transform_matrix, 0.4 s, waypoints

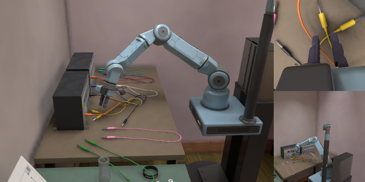R 701 131 69, 30 29 -91, 69 -73 -1, 20. Base. Camera 621 1401 748, -6 -90 -43, -100 7 1
matrix: 0.660 0.688 0.301 0.701 0.623 -0.726 0.292 0.131 0.419 -0.005 -0.908 0.069; gripper: 0.020
base: 0.000 0.000 0.000

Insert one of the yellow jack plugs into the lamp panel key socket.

matrix: 0.629 0.726 0.278 0.716 0.664 -0.688 0.294 0.146 0.404 -0.001 -0.915 0.022
